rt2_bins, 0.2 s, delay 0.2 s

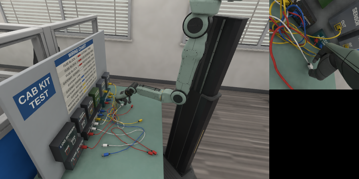R 259 -436 32, -27 -23 -94, 65 -76 0, 15, tips 20 32 149, 20 81 150, 8 52 89, -13 48 79. Base. Camera 738 468 816, -47 -70 -53, -84 54 4

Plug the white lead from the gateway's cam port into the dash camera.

0 128 128 127 128 128 128 221 128 128 128 128 128 128 128 128 128 128 128 128 128 128 128
